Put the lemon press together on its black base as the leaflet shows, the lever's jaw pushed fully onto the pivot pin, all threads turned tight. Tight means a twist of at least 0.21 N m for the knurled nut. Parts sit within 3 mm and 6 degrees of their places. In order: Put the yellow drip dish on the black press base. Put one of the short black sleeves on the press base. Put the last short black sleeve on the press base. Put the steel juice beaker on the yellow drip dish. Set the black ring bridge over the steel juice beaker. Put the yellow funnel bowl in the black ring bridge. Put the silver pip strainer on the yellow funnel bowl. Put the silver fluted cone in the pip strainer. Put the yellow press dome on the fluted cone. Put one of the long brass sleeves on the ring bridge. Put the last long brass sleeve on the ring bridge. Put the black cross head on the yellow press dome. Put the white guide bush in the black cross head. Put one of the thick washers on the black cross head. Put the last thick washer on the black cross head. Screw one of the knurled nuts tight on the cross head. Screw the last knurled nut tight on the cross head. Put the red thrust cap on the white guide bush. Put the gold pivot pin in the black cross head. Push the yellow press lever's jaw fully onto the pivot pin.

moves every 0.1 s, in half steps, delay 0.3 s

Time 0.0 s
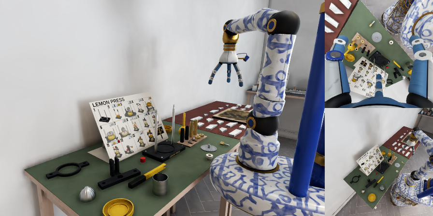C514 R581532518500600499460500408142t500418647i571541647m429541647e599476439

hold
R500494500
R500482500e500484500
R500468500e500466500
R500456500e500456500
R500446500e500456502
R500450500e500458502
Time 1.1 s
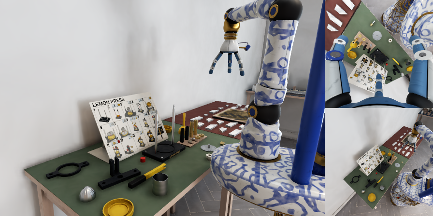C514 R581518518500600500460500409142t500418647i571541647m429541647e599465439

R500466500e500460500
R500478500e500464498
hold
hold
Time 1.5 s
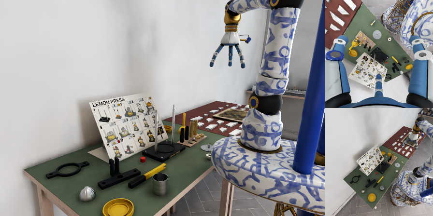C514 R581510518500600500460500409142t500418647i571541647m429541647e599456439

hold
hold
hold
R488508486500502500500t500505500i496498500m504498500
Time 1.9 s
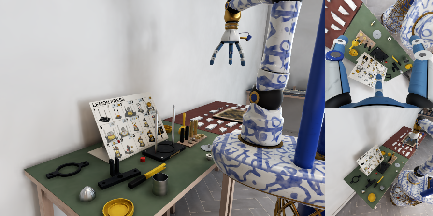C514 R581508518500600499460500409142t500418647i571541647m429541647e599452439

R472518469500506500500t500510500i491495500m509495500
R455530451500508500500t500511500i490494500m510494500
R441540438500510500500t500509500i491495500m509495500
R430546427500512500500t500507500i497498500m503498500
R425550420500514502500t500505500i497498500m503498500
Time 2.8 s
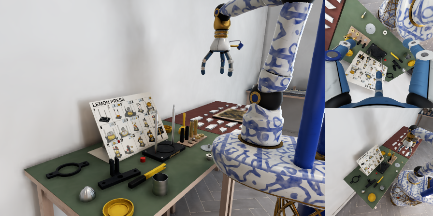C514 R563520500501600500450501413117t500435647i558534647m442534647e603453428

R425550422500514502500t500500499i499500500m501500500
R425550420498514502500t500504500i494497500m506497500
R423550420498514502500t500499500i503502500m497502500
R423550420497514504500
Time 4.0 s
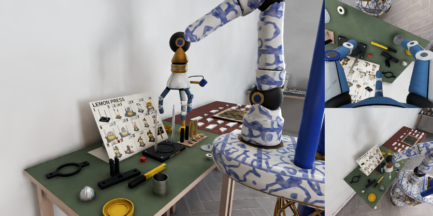C514 R515554448501600501425501434111t500437647i555532647m445532647e585452448

R423552420500514502500
R421552419498514502500
R421552419497514504500
R423552422499514504500
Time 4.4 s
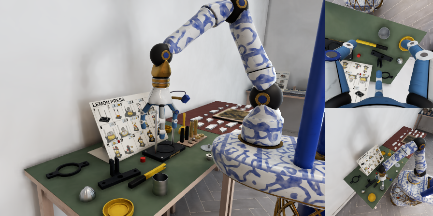C514 R498565430501600500418501442111t500437647i555532647m445532647e561461460

R425558424500512502500e416572457
R430568429500512502500e422580454
R442588445499510504500
R458602459499508504500
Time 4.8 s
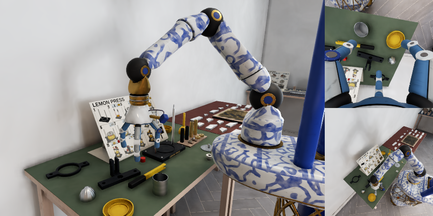C514 R482577412501600500413501451111t500437647i555532647m445532647e539474453

R475604478
R487600492500502502500
R496576501
R497550504
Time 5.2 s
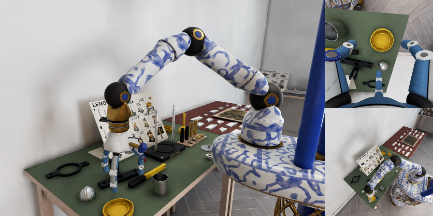C514 R470595400501600500409501458111t500437647i555532647m445532647e525491444

R500526502
hold
hold
hold
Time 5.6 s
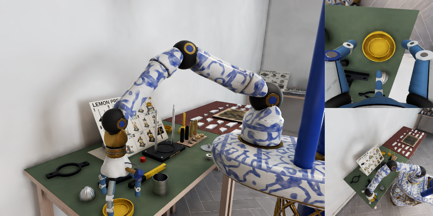C514 R468611398500600500409500459111t500437647i555532647m445532647e519501440

hold
R502512500t500506500i497498500m503498500
R504526499
R504530499
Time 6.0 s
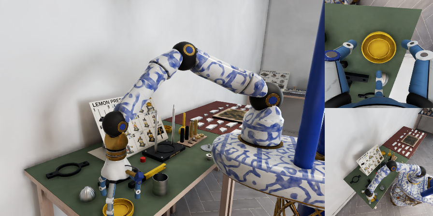C514 R468612398500600500409500459111t500437647i555532647m445532647e519501440

R502524500i497498500m503498500
R502514500i497498500m503498500
Rt500501500i497498500m503498500
Rt500502500i497498500m503498500
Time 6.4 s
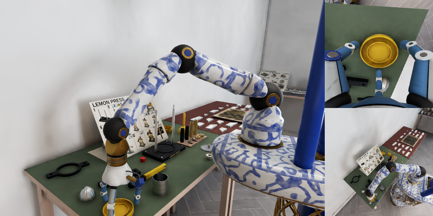C514 R469618398500600500409500459103t500442647i553530647m447530647e518504439

Rt500503500i497498500m504498500
Ri496498500
Rt500502500i496498500m504498500
Rt500502500i500500499m504498500
Rt500503500i501501500m499500500
R500498500t500502500i495497500m504498500
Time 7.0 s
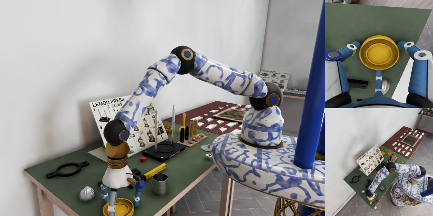C514 R469619398500600500409500459093t500445647i548527647m452527647e518505439

R500486500t500508500i485492499m513493499
R500474500t500514498i479488497m521488496
R500470500t500516498i479488497m522488496
R500474500i480489497m521489497
R500484500m520489497
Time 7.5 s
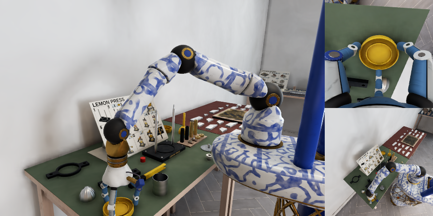C514 R469617398500600500409500459090t500446647i546526647m454526647e518504439

hold
hold
hold
R501478504
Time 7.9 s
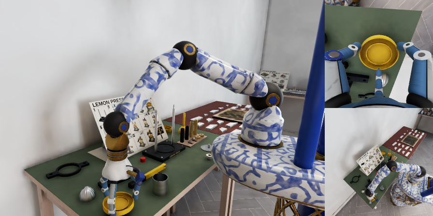C514 R469612398500600500409500459089t500447647i546526647m455526647e519501440

R506456511e511472518
R523446538e523452536
R541448565e535438550
R553464589500502498500e544436559
R561484602e545444562
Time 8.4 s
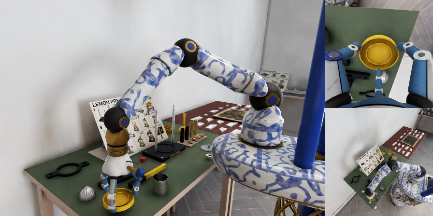C514 R469608399500600500409500459089t500447647i546526647m455526647e521497442

R565494607e547450562
R566494609500502498500e552454560
R567494607e552460556
R565494607502502498500m519488497e555464553
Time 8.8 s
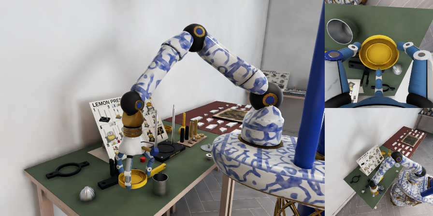C514 R480600417500600500409500460089t500447647i546526647m455526647e530484454

R565494607
R565494607500502498500
R565494607
R565494607500502498500
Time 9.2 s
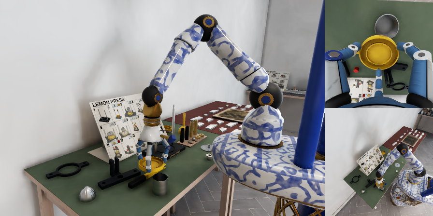C514 R494599440500600500408500461089t500447647i546526647m455526647e542475466

R565494607
R562494609502502498500
R554498611
R540504611500502498500
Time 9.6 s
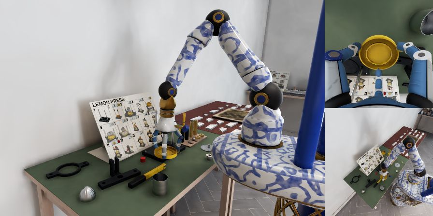C514 R509598463500600499408500462089t500447647i546526647m455525647e555469476

R502516609e517530561
R464528602e490550567
R437536583
R430538562
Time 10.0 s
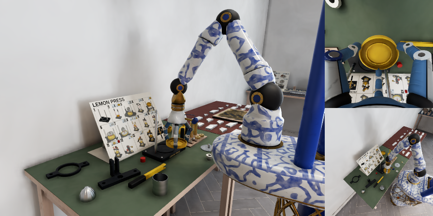C514 R520597487500600499407500463089t500447647i546526647m455525647e567468486

R450538537
R475536516
R490522502
hold
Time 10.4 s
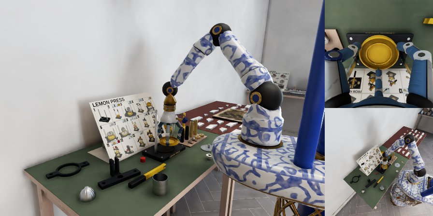C514 R510605506501600499407501463089t500447647i546526647m455525647e562480499

R498498498502500502500
R498498500
hold
hold
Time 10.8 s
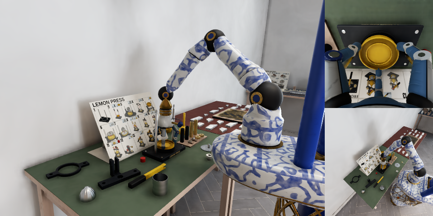C514 R507610508501600499407501463089t500447647i546526647m455525647e558484501

Ri480488497m520488497
hold
hold
R500506498
R501512496
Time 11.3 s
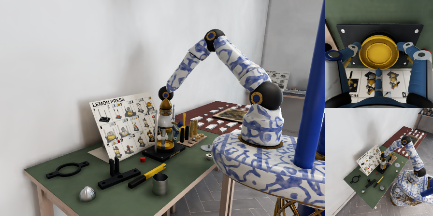C514 R506610508500600500407500463089t500447647i546526647m455525647e558484500

R501514496
R500514498
hold
R500502500498500500500
hold
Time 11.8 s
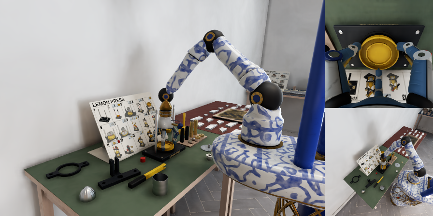C514 R506612508500600500407500463089t500447647i546526647m455525647e557485501

hold
R500498500t500511499i485491498m515491498
R500496500t500504500i495497500m505497500
Rt500499500i501500500m499500500
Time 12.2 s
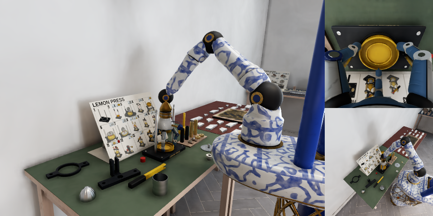C514 R506613508500600499407500463089t500447647i546526647m455525647e556486501

R502496500t500499500i501501500m499501500
R500488500t500499500i501501500m499501500
R500480500t500498500i502501500m498501500
R500486500t500495500i504503500m495503500
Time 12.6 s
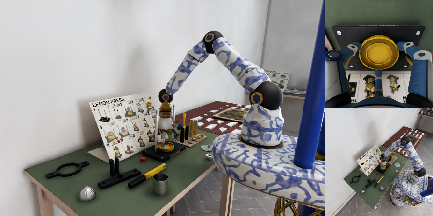C514 R506613508500600499407500463091t500446647i547527647m454526647e557486501

Rt500496500m496503500
R500498500i502501500
hold
hold
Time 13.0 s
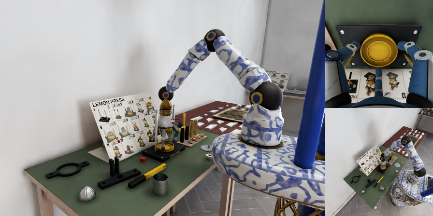C514 R506610508500600499407500463097t500443647i549528647m451528647e558484501

hold
R500482500t500508500i495497500m505497500
R500458500t500513500i490495500m510494500
R502430498t500512500i490494500m510494500
